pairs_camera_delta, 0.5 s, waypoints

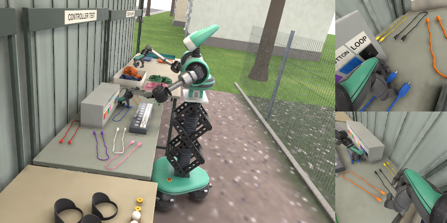R -271 -407 2519, 1 99 11, -87 7 -49, 14, tips 18 26 107, 17 67 107, 6 43 74, -10 40 66, -22 40 59. L -356 -36 2247, 3 82 57, 82 31 -48, 14, tips 17 -26 107, 18 -67 108, 6 -43 74, -10 -40 66, -21 -39 60. Base. Camera 1646, 13 -92 -36

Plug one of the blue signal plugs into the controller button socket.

R: position x=+0 y=+0 z=+0 grip=+1 thumb thumb_x=+0 thumb_y=+0 thumb_z=+0 index index_x=+0 index_y=-1 index_z=+0 middle middle_x=+0 middle_y=+0 middle_z=+1 ring ring_x=+0 ring_y=+0 ring_z=+0 little little_x=+0 little_y=+0 little_z=+0 | L: position x=+0 y=+0 z=+0 grip=-7 thumb thumb_x=+0 thumb_y=-3 thumb_z=-1 index index_x=+0 index_y=+6 index_z=-1 middle middle_x=+0 middle_y=+0 middle_z=+0 ring ring_x=+0 ring_y=+0 ring_z=+0 little little_x=+0 little_y=+0 little_z=+1 | base forward=+0 left=+0 turn_left=+0.0
